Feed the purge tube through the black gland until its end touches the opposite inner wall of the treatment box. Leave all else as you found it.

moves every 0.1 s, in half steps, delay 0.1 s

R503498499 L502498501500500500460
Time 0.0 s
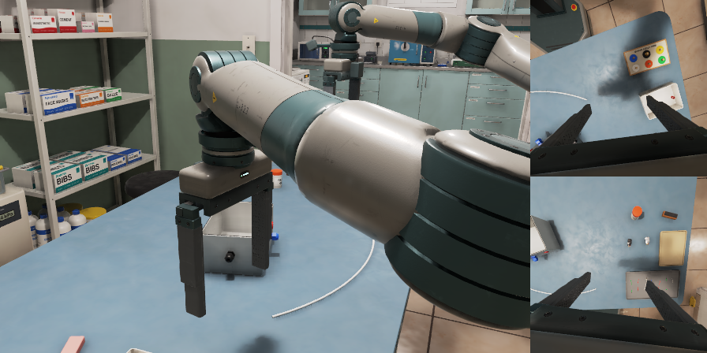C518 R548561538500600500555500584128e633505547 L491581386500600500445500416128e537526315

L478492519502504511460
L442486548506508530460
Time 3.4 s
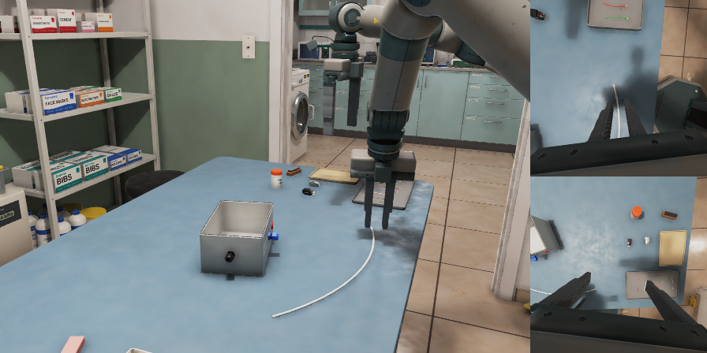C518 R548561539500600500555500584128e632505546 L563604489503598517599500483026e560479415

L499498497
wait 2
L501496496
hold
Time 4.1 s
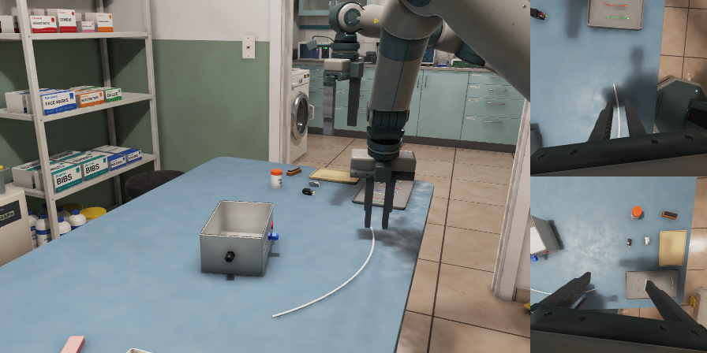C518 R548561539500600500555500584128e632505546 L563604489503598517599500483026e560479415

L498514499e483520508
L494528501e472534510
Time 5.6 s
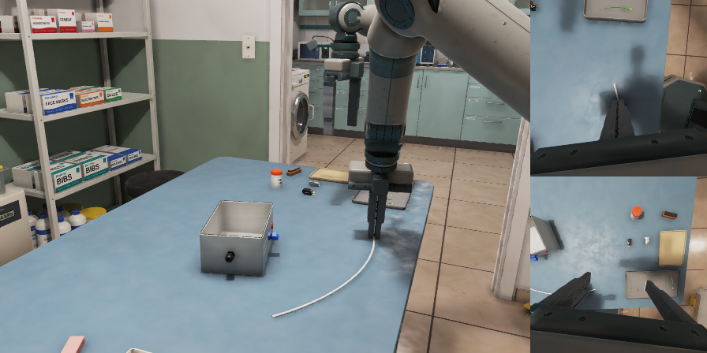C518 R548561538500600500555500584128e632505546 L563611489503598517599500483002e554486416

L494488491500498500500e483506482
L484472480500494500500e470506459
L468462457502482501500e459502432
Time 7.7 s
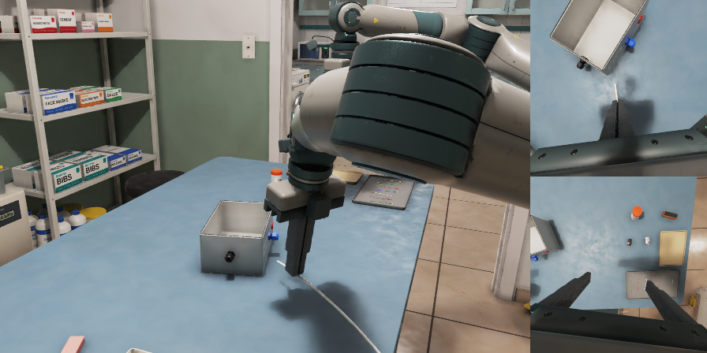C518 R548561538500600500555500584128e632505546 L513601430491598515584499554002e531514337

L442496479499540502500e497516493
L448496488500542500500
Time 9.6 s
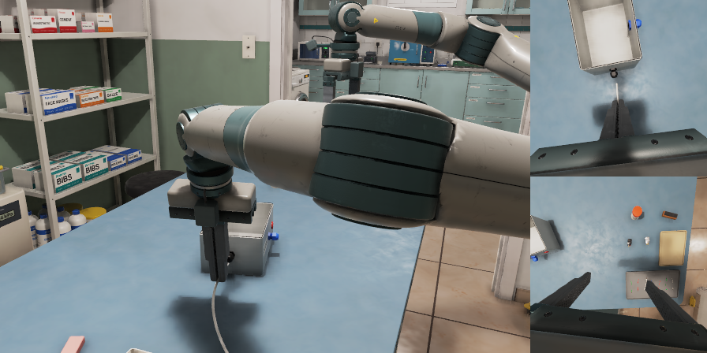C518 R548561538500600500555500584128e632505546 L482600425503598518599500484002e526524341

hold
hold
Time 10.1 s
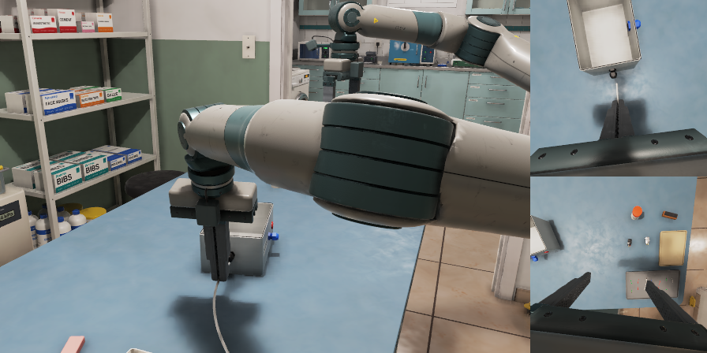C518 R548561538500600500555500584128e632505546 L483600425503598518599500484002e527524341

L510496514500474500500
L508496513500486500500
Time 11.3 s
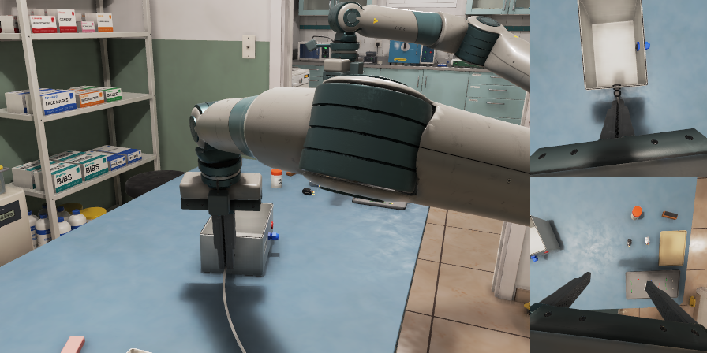C518 R548561538500600500555500584128e632505546 L484600436501598518600500494002e525521350

hold
L503498499499502502532
hold
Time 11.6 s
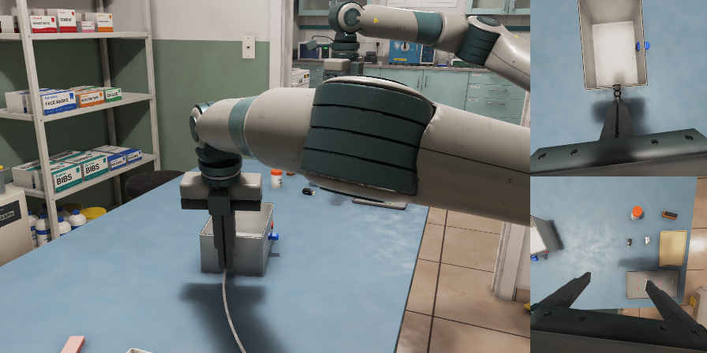C518 R548561538500600500555500584128e632505546 L484600436501598518600500494002e525522350

hold
hold
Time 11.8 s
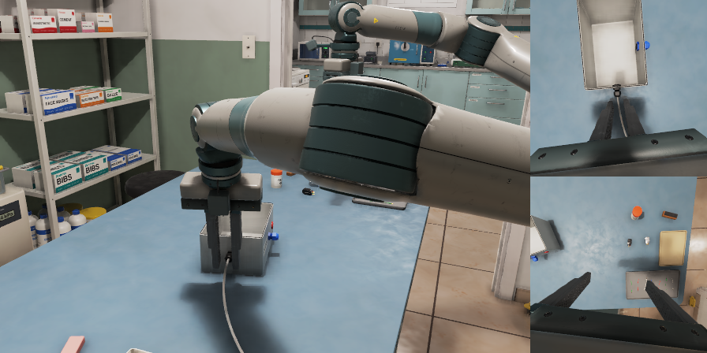C518 R548561538500600500555500584128e632505546 L484601436501598517600500494035e525521350

L502498497500498500500
L500508478503494499500
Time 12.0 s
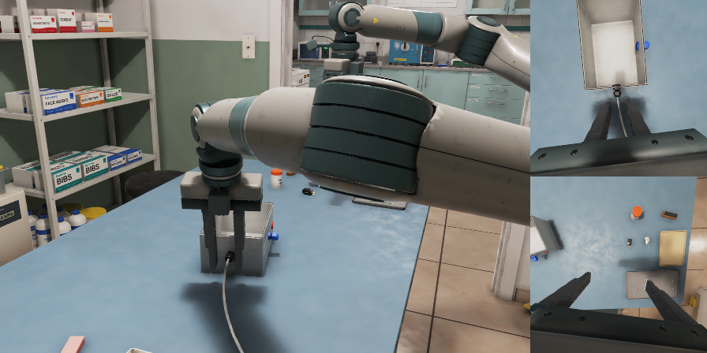C518 R548561538500600500555500584128e632505546 L484601436501598517600500493034e525521350

L499518454503490499500
L499522421504482501500
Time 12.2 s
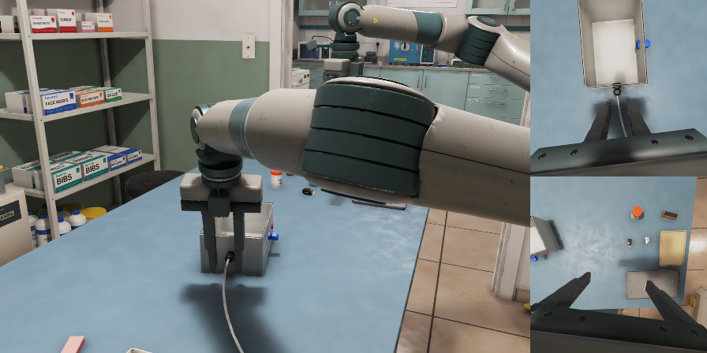C518 R548561538500600500555500584128e632505546 L484601434501598518600500495034e525522349

L501516400507474500500
L505508401507474500500e526512402
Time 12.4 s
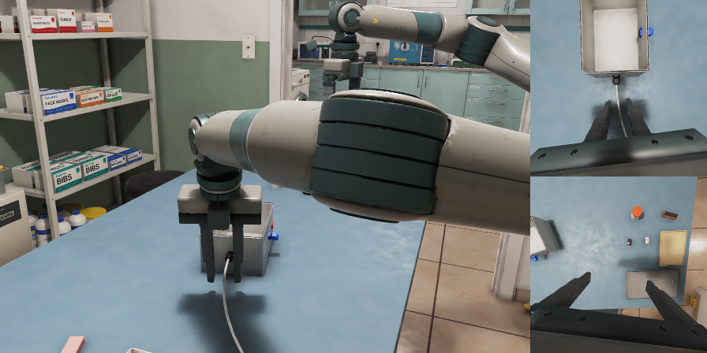C518 R548561538500600500555500584128e632505546 L484604427500598519600500501034e526523343

L506506418506478499500
L506502451503486499500
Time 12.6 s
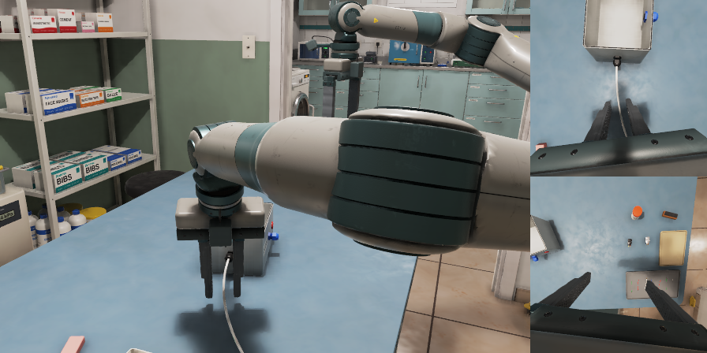C518 R548561538500600500555500584128e632505546 L485605418498598522600500510034e529525332

L504502479
hold
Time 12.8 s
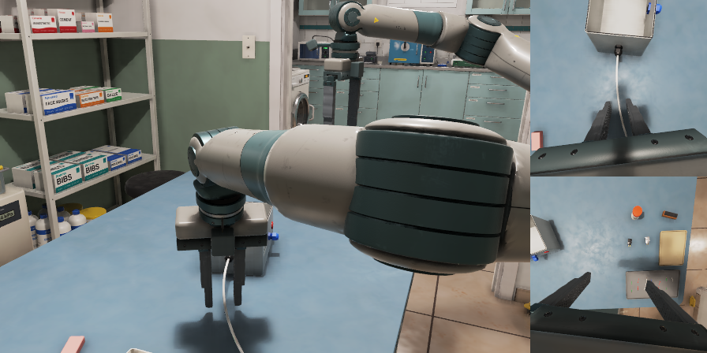C518 R548561538500600500555500584128e633505547 L485605414497597523599500514034e531525327

hold
L503496499
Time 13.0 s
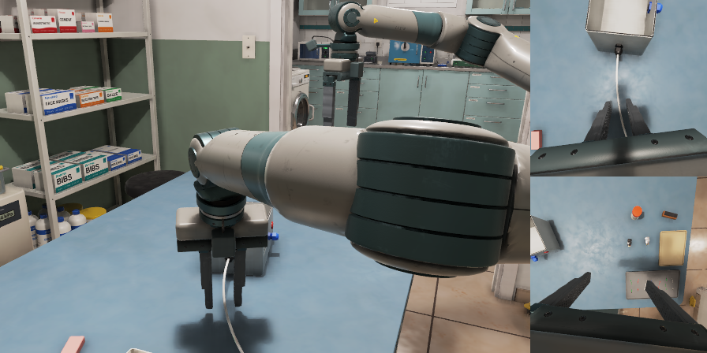C518 R548561538500600500555500584128e632505547 L485605413497597523599500514034e531526326

hold
hold
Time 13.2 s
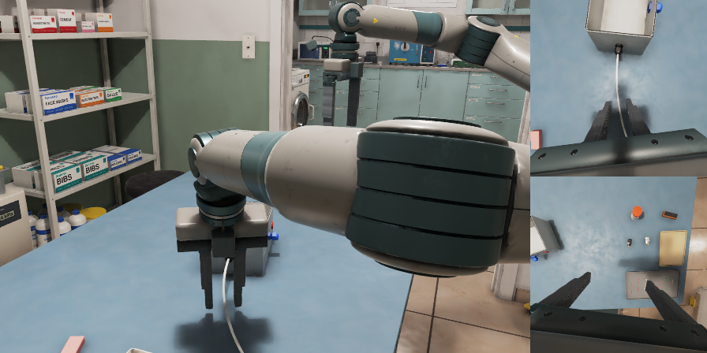C518 R548561538500600500555500584128e632505546 L485605413497597523599500514034e531526326

L502498501499500502466
hold
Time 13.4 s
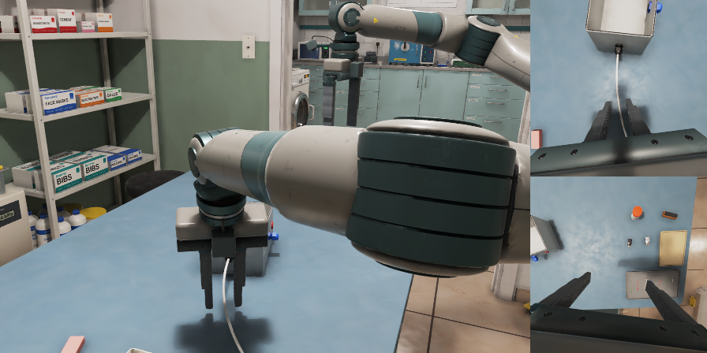C518 R548561538500600500555500584128e632505546 L485605413497597523599500514034e531526326

hold
L503496499
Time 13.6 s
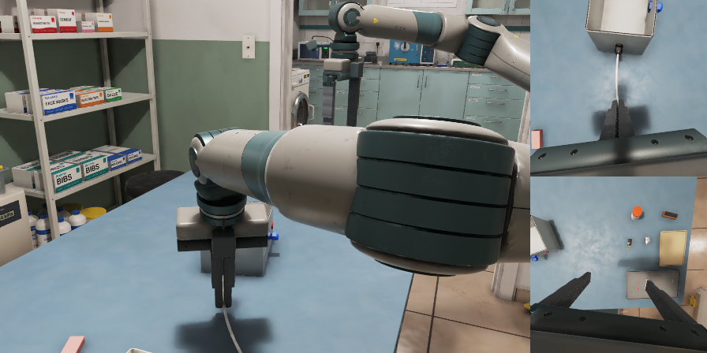C518 R548561538500600500555500584128e632505546 L485605413497597522599500514002e531525326

L502496508500502500500
L502494523498506499500
L501492546498512499500
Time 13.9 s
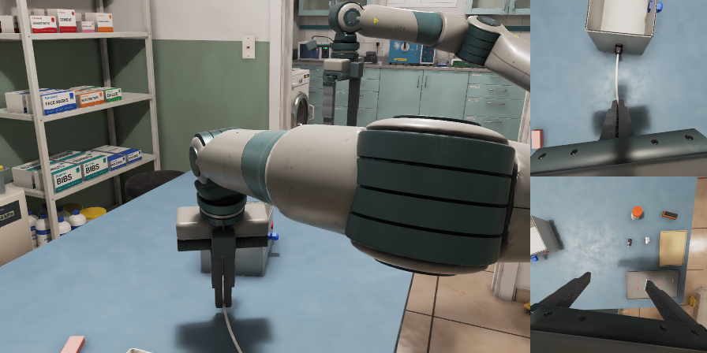C518 R548561538500600500555500584128e632505546 L485605413497597522599500514002e531525326

L500490565496518499500
L500490577494522501500
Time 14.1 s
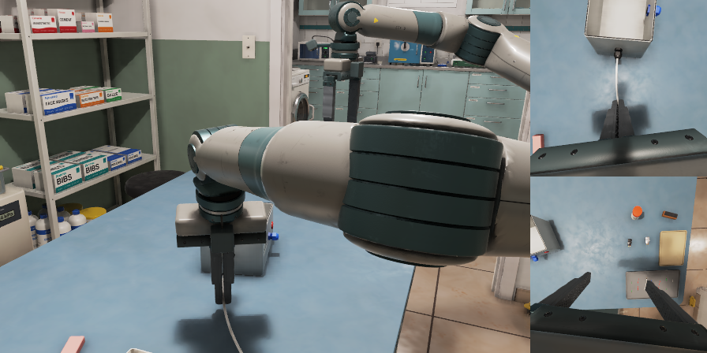C518 R548561538500600500555500584128e632505546 L485605417498598522599500511002e530525330

L501490582494522501500
L503492576496520502500
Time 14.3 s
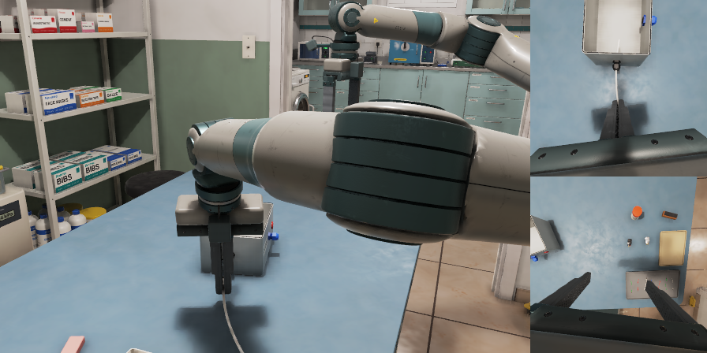C518 R548561538500600500555500584128e632505546 L484604423500598520600500504002e528524337

L507494562497516501500
L507494540497512501500
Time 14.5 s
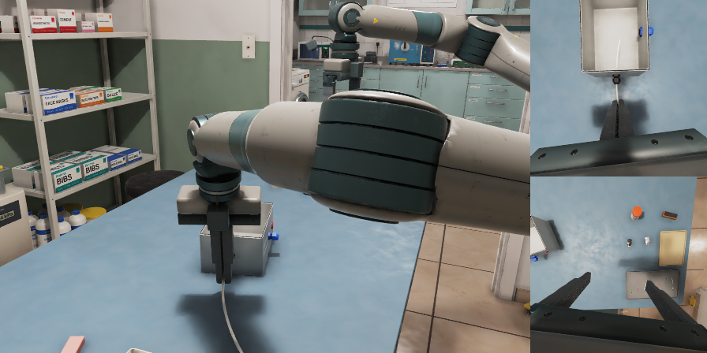C518 R548561538500600500555500584128e632505546 L484604431501598519600500498002e526523345

L504496519
hold
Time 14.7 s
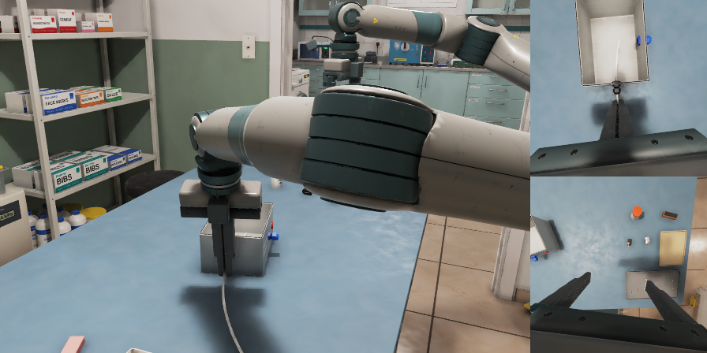C518 R548561538500600500555500584128e632505546 L484603435501598517600500494002e525523349

hold
hold
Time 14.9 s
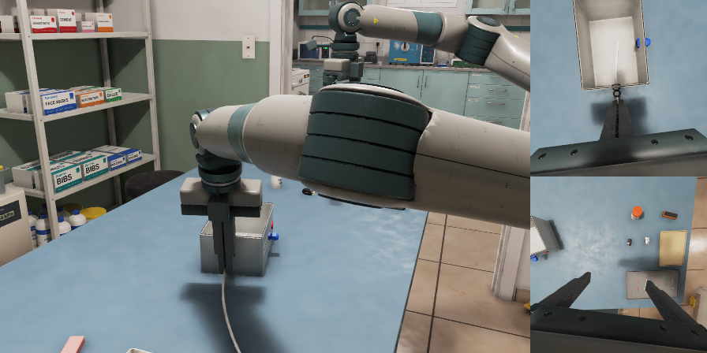C518 R548561538500600500555500584128e632505546 L484603436502598517600500492002e525523350

L502498501500500500532
hold
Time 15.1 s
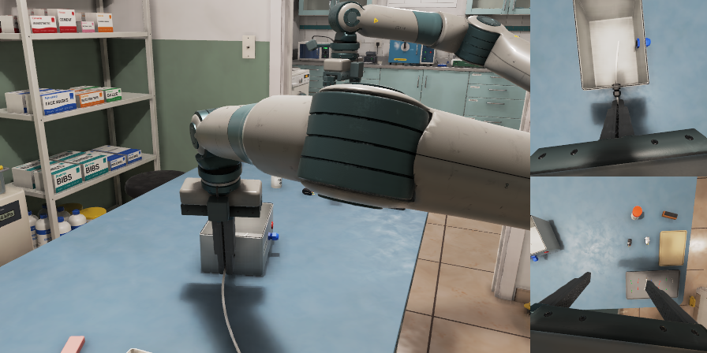C518 R548561538500600500555500584128e632505546 L484603436502598517600500492002e525523350

hold
hold
